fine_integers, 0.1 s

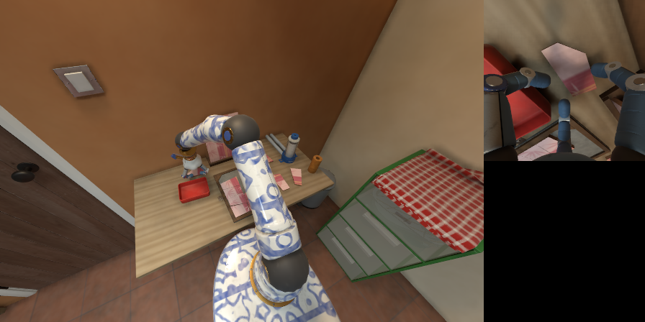R 595 184 829, 15 0 -99, 49 -87 7, 54, tips 0 -28 133, 41 24 143, -25 14 133. Base. Camera 15 126 1499, 64 -22 -74, -32 -95 0
59493,18388,82929,29930,7889,2267,5387,0,-2834,13261,4138,2428,14332,-2464,1429,13280,0,0,0

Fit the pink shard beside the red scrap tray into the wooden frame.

59497,18387,82928,29929,7888,2267,5734,0,-2901,13216,4645,2628,14531,-2468,1401,13325,1,-3,0
